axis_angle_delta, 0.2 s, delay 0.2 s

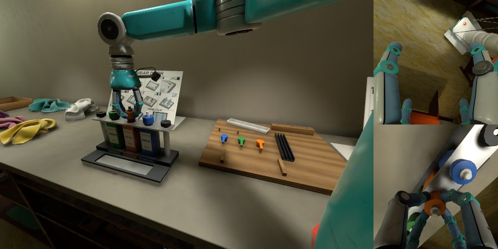R 567 -252 964, 0 0 -100, -28 96 0, 25, tips 0 -20 122, 19 0 123, 0 18 123, -19 0 123. L 347 300 1219, 0 0 -100, 0 -100 0, 126, tips 0 73 123, 73 0 123, 0 -73 123, -73 0 123. Base. Head -46 23. Camera 141 -66 1109, 64 -66 -39, -72 -70 0

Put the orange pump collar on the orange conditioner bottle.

right position: 0.0 0.0 -0.1; rotation: 0.00 0.00 -1.00 53.7; gripper: 1.1; thumb: 0.0 1.3 -0.7; index: -1.8 -0.3 -0.9; middle: 0.0 -1.9 -1.0; ring: 1.9 -0.3 -0.9
left position: 0.0 0.0 -0.1
head: 0.2 0.0
